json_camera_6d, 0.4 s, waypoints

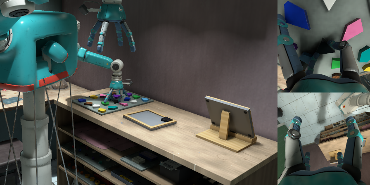R -86 -144 1084, -5 96 28, 36 -25 90, 126, tips 0 -73 123, 72 0 123, 0 72 123, -72 0 123. L -137 46 2145, -4 96 29, 77 22 -60, 34, tips 0 22 124, 96 0 108, 0 -26 124, -96 0 108. Base. Camera 676, 5 -96 -28
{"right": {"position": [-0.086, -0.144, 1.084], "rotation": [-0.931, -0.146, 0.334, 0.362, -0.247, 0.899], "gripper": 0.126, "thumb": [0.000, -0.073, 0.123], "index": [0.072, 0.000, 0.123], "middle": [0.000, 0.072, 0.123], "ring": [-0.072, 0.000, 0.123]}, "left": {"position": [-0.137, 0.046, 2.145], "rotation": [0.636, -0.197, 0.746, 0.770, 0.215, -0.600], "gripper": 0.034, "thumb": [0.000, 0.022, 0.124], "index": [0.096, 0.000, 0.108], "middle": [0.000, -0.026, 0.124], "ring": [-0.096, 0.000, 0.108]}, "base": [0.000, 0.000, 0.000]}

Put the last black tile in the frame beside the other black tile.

{"right": {"position": [-0.085, -0.144, 1.084], "rotation": [-0.931, -0.146, 0.334, 0.361, -0.247, 0.899], "gripper": 0.126, "thumb": [0.000, -0.073, 0.123], "index": [0.072, 0.000, 0.123], "middle": [0.000, 0.072, 0.123], "ring": [-0.072, 0.000, 0.123]}, "left": {"position": [-0.126, 0.025, 2.128], "rotation": [0.636, -0.197, 0.746, 0.771, 0.216, -0.600], "gripper": 0.019, "thumb": [0.000, 0.015, 0.121], "index": [0.091, 0.000, 0.112], "middle": [0.000, -0.015, 0.120], "ring": [-0.091, 0.000, 0.112]}, "base": [0.001, 0.000, -0.001]}
